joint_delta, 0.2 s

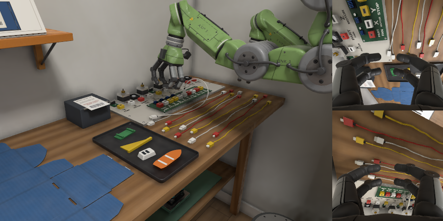R joints 3 -43 78 86 70 -151 -47, 404 -185 88, 12 12 -99, -34 94 7, 26, tips 18 -21 130, 18 21 130, -18 21 131, -18 -21 131. L joints -8 -10 82 44 43 -141 49, 541 184 123, 12 18 -98, -98 17 -9, 30, tips 18 25 131, 18 -21 131, -18 -21 131, -18 21 131. Torso joints 647. Base. Camera -28 831 416, 60 -69 -41, -75 -66 1

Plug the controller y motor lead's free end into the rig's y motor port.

R500501500499500500500500t500500500i500500500m500499500r500500500 L535545403514425550382483t500491496i500513494m500513494r500487494 B500500500
